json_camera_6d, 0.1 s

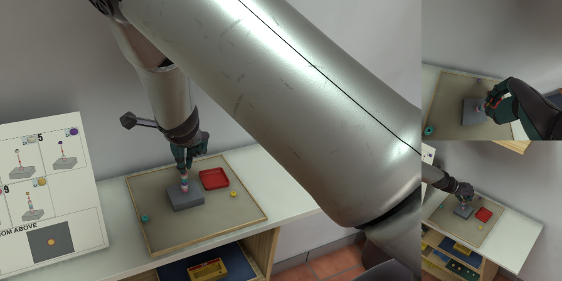R -63 60 804, -2 82 57, 13 -56 82, 6, tips 16 36 124, 24 58 125, 6 56 125, -10 41 56, -22 41 51. Camera 630, 2 -82 -57
{"arm": {"position": [-0.063, 0.060, 0.804], "rotation": [-0.991, -0.092, 0.099, 0.134, -0.563, 0.816], "gripper": 0.006, "thumb": [0.016, 0.036, 0.124], "index": [0.024, 0.058, 0.125], "middle": [0.006, 0.056, 0.125], "ring": [-0.010, 0.041, 0.056], "little": [-0.022, 0.041, 0.051]}}

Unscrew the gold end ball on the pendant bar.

{"arm": {"position": [-0.063, 0.059, 0.804], "rotation": [-0.949, 0.161, -0.271, -0.314, -0.551, 0.773], "gripper": 0.000, "thumb": [0.016, 0.047, 0.121], "index": [0.023, 0.053, 0.124], "middle": [0.006, 0.052, 0.123], "ring": [-0.011, 0.043, 0.056], "little": [-0.021, 0.042, 0.051]}}
